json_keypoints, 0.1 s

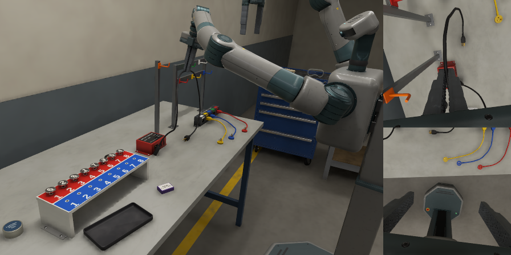R 522 19 590, 0 0 -100, 0 -100 0, 128. L 760 174 398, 22 4 -97, -96 -16 -23, 6. Camera -126 1297 662, 56 -74 -37, -79 -61 5
{"right": {"points": [522.8, 19.1, 709.8, 522.5, 93.0, 589.7, 522.5, -55.0, 589.9]}, "left": {"points": [733.4, 169.8, 514.5, 747.5, 172.3, 394.6, 772.7, 176.4, 400.5]}}

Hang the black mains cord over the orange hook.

{"right": {"points": [522.5, 19.2, 709.8, 522.3, 93.2, 589.8, 522.3, -54.8, 589.8]}, "left": {"points": [737.5, 171.8, 544.0, 758.2, 174.4, 425.4, 777.2, 177.6, 430.4]}}
